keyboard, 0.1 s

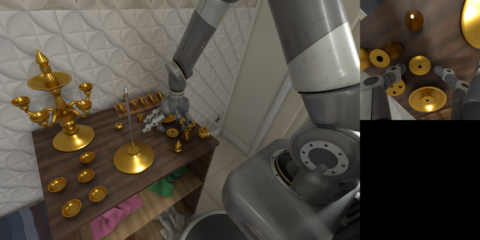R 13 531 585, -2 100 0, -100 -2 -9, 67, tips 0 -46 176, 30 125 157, 0 44 178, -30 125 157. Base. Camera 571, 5 63 77, 100 -8 0

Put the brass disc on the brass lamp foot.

> f5
